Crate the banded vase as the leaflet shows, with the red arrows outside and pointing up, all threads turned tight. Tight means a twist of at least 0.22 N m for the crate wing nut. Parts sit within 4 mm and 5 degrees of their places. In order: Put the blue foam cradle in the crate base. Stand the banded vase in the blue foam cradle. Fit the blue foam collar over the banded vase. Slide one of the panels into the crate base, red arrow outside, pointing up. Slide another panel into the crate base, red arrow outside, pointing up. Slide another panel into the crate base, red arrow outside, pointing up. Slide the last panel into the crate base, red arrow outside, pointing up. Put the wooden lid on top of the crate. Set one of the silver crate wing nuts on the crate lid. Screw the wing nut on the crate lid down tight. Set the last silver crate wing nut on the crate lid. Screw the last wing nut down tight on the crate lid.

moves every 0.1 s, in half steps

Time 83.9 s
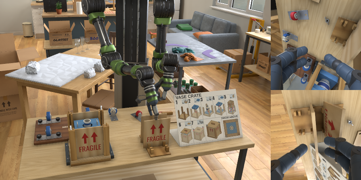C524 R527684587518598513471492595030t500476645i512523646m488523646e462633667 L532674623459588524536539415030t500524645i512477647m488477646e540650705

hold
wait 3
L497500502
hold
hold
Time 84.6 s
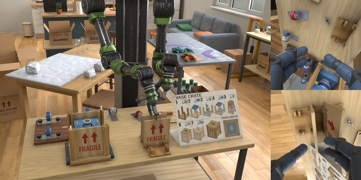C524 R527684587518598513471492595030t500476645i512523646m488523646e462633667 L531674623459588524536539415030t500524645i512477647m488477646e540650705

hold
R497514502t500504500i500497500m500496500
R495528503t500505500i500496500
R493540504500498500500m500496500
R496538505t500505500i500496500m500496500
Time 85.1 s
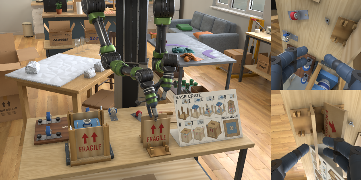C524 R527687587518598513471492595024t500479645i512521646m488520646e462634667 L531674623459588524536539415030t500524645i512477647m488477646e540650705

R498534504t500505500i500496500m500496500
R499526503t500505500i500496500m500496500
R498518504t500505500i500496500m500496500
Rt500505500i500496500m500496500
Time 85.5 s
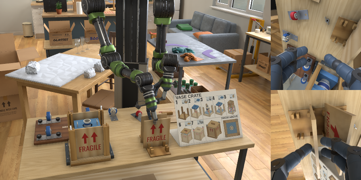C524 R527693587517598514470492595013t500485645i512516646m488516646e462634667 L531674623459588524536539415030t500524645i512477647m488477646e540650705

Rt500505500i500496500m500496500
Rt500505500i500496500m500496500
Rt500505500i500496500m500496500
R498498501t500505500i500496500m500496500
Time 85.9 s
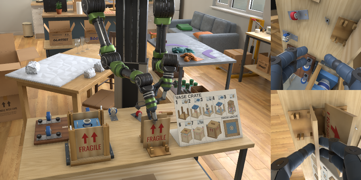C524 R527693587517598514470492595004t500490646i512512646m488512647e462634667 L531674623459588524536539415030t500524645i512477647m488477646e540650705

Rt500499500i500496500m500501500
Rt500509495i500494497m500493497
Rt500518490i500487494m500486494
Rt500526484i500482490m500480490
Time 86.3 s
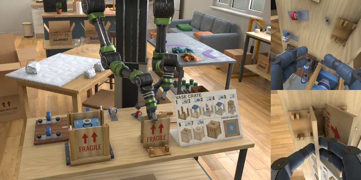C524 R527693587517598514470492595001t500492645i512510646m488510646e462634667 L531674623459588524536539415030t500524645i512477647m488477646e540650705

R499490503t500524486i500482491m500481491
R499476503
R492450502500502500500
R482422501499506498500
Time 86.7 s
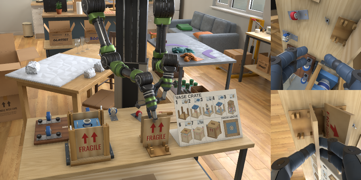C524 R527691587517598514471492595000t500493644i512510646m488510646e462634667 L531674623459588524536539415030t500524645i512477647m488477646e540650705

R462398499499514498500
R439382499499526498500
R417374498502538499500
R406374497502548499500
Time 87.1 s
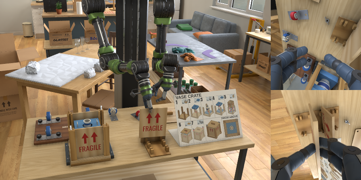C524 R521676586519597511479493598000t500493644i512510646m488510646e458636669 L532674623459588524536539415030t500524645i512477647m488477646e540650705

R398374497502554499500
R398376497501558497500
R396376496501560497500
R396378496501562497500
